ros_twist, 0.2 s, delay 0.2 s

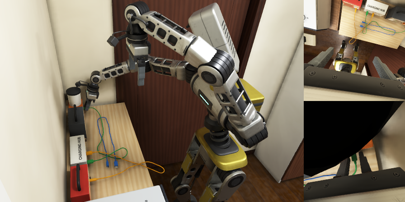R 577 -513 899, 35 -1 -94, -2 -100 0, 26. L 403 -14 1369, 0 0 -100, 0 -100 0, 110. Base. Camera 598 716 1777, -27 -78 -57, -95 30 5

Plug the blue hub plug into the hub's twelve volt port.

right_twist: {linear: {x: -0.047, y: 0.133, z: 0.063}, angular: {x: 0.01, y: 0.04, z: 0.45}}
right_gripper: {position: 0.026}
left_twist: {linear: {x: 0.000, y: 0.000, z: 0.000}, angular: {x: 0.00, y: 0.00, z: 0.00}}
left_gripper: {position: 0.110}
cmd_vel: {linear: {x: -0.001, y: 0.000}, angular: {z: 0.00}}
